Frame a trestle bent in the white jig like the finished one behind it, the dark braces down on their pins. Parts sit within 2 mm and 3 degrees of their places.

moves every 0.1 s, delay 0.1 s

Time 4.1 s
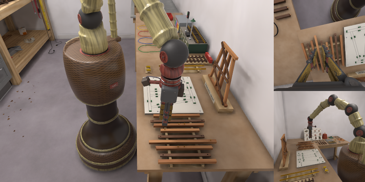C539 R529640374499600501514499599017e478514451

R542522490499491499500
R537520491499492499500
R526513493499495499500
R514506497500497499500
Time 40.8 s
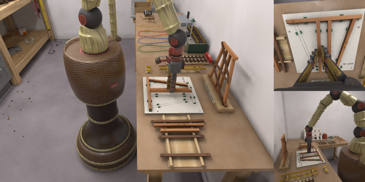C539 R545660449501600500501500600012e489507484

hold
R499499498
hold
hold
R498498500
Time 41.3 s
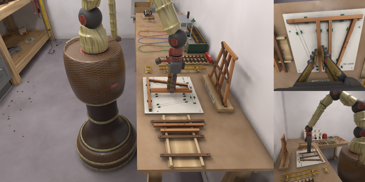C539 R545660448501600500501500600012e490507483

hold
hold
R499502502500499500500
R499506503500498500500
R499509502
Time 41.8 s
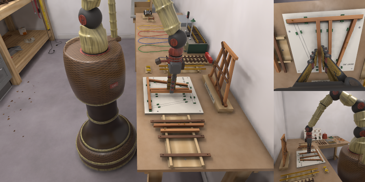C539 R545661449501600500500500600012e490508483

R499509500
R498508500
R497505500
R497503500
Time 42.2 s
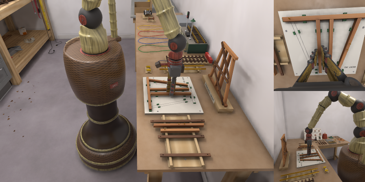C539 R545665449501600500500500600012e492510482

R498501501
R498501500
hold
hold
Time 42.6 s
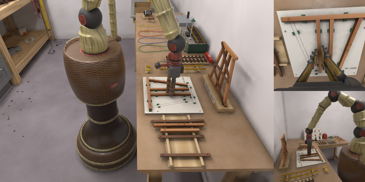C539 R545666449501600500500500600012e492511482

hold
R498498500499500500510
R498498500499500500505
hold
hold
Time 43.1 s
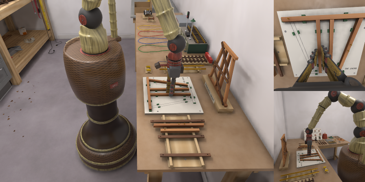C539 R545666449501600499500501600013e492511482

hold
hold
hold
hold
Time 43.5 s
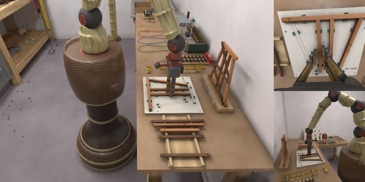C539 R545666449501600499500501600017e492511482

hold
hold
R499493500
R499486500
R499477496
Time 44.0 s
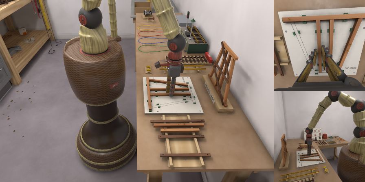C539 R545665449501600499500501600017e492510482

R499474490
R500481476
R501491463
R501498454
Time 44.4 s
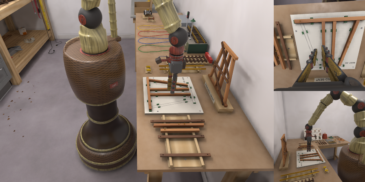C539 R545656442501600499500501600017e488506482

R502499450
R502498449
R501498450
R501499450
